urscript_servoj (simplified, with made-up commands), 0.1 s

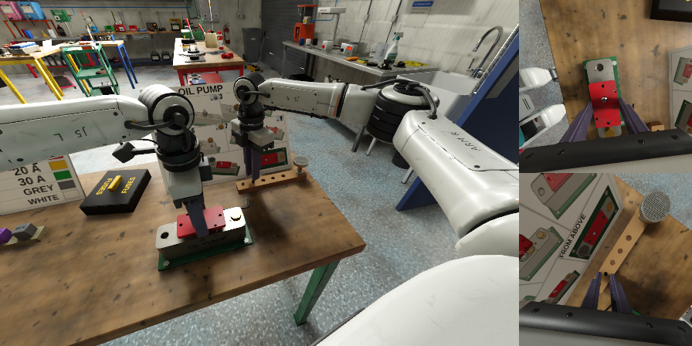R joints 94 35 -94 72 -87 89 113, 567 -240 61, 0 0 -100, -97 -23 0, 20. L joints 103 2 -100 79 -75 84 -26, 450 -48 88, 0 0 -100, 98 -18 0, 60. Torso joints 331. Base. Camera 145 -40 459, 67 -36 -65, -47 -88 0
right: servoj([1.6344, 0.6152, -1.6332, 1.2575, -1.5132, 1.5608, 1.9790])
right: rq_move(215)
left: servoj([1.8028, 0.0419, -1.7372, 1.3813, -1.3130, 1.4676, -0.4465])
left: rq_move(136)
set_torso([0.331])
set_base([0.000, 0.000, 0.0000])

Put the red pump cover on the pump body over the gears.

left: servoj([1.7961, 0.0420, -1.7415, 1.3829, -1.3184, 1.4611, -0.4455])
left: rq_move(156)
set_base([0.000, 0.000, -0.0003])
